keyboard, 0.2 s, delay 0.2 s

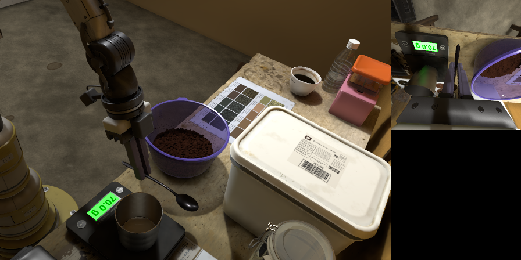R -33 492 389, 25 96 -16, 55 0 83, 7. Camera 558, 10 68 72, 99 -14 0

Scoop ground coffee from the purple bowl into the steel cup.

> a8 r32 w19 i2 q1 j4 x7
